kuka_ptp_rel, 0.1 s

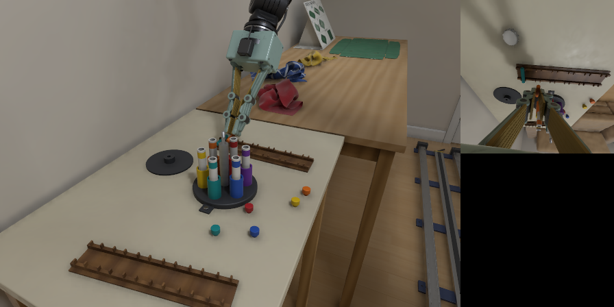R joints 27 56 89 38 59 41, 813 -202 75, 2 59 -81, -100 8 3, 9. Torso joints 147. Camera 497 432 407, 40 -77 -50, -89 -45 -2

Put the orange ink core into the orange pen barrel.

PTP_REL {A1 -2.61, A2 -1.89, A3 1.56, A4 -5.17, A5 -3.67, A6 7.34}
GRIP(0.4)
